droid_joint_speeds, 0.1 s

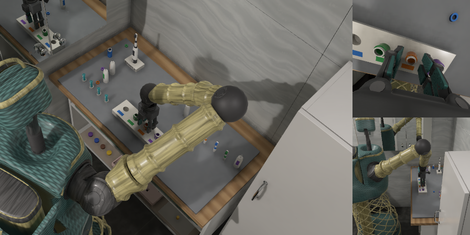R joints 134 31 33 131 104 46 -89, 549 -140 78, 1 0 -100, -27 -96 0, 46. Torso joints 575. Base. Camera -406 -568 1688, 54 17 -82, 47 -88 13

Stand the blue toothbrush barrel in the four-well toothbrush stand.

[0.24, -0.17, 0.10, -0.32, 0.68, 0.08, 0.81, 0.59, 0.001, 0.000, 0.000, 0.00]
